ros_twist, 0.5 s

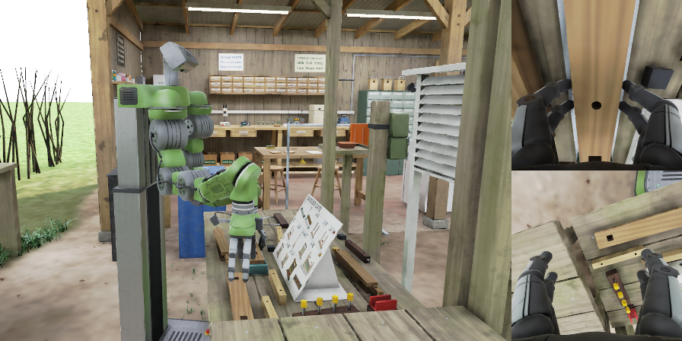R 415 -584 914, 0 0 -100, 0 100 0, 126, tips 18 -74 147, 18 74 147, -18 74 147, -18 -74 147. L 352 28 733, 0 0 -100, 97 26 0, 71, tips 18 44 146, 18 -44 146, -18 -44 146, -18 43 146. Base. Camera 577 -1621 1364, -12 98 -18, 99 13 1

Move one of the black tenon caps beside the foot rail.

right_twist: {linear: {x: 0.000, y: 0.000, z: 0.000}, angular: {x: 0.00, y: 0.00, z: 0.00}}
right_gripper: {position: 0.126}
right_thumb: {thumb_x: 0.000, thumb_y: 0.000, thumb_z: 0.000}
right_index: {index_x: 0.000, index_y: 0.000, index_z: 0.000}
right_middle: {middle_x: 0.000, middle_y: 0.000, middle_z: 0.000}
right_ring: {ring_x: 0.000, ring_y: 0.000, ring_z: 0.000}
left_twist: {linear: {x: 0.008, y: 0.002, z: 0.099}, angular: {x: 0.00, y: 0.00, z: 0.06}}
left_gripper: {position: 0.072}
left_thumb: {thumb_x: 0.000, thumb_y: 0.000, thumb_z: 0.000}
left_index: {index_x: 0.000, index_y: 0.000, index_z: 0.000}
left_middle: {middle_x: 0.000, middle_y: 0.000, middle_z: 0.000}
left_ring: {ring_x: 0.000, ring_y: 0.000, ring_z: 0.000}
cmd_vel: {linear: {x: 0.000, y: 0.000}, angular: {z: 0.000}}
